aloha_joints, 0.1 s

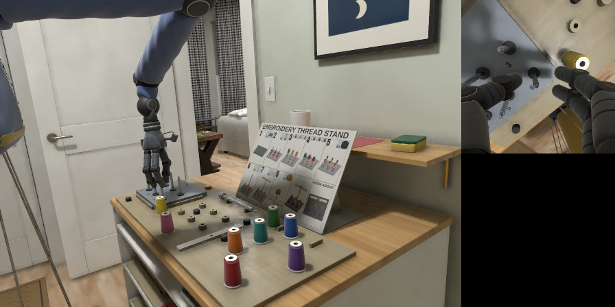R joints 94 12 -117 116 -72 -8 -41, 565 9 108, 2 -13 -99, -60 -79 9, 45, tips 0 -35 176, 15 33 178, -15 33 178. Torso joints 824. Camera 344 -1099 422, 40 89 -21, 90 -42 -8
[1.640, 0.213, -2.044, 2.028, -1.260, -0.132, -0.708, 0.30, 0.000, -0.035, 0.176, 0.015, 0.033, 0.178, -0.015, 0.033, 0.178, 0.824]

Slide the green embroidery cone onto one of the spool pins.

[1.678, 0.303, -2.041, 2.037, -1.253, -0.097, -0.789, 0.30, 0.000, -0.035, 0.176, 0.015, 0.034, 0.178, -0.015, 0.033, 0.177, 0.822]
